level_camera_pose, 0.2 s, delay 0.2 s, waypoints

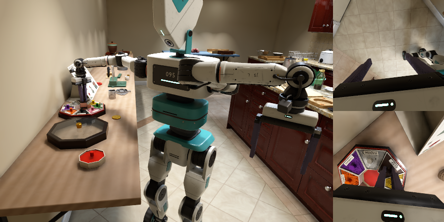R -580 525 1483, 0 100 0, 55 1 83, 18. L 344 366 547, 0 100 0, -84 0 55, 128. Base. Camera 587, 1 37 93, 100 -4 0
R355631621500600500555501583018 L586592387500600500416500555128 B500500500

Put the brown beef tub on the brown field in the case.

R355633621500600500556500583044
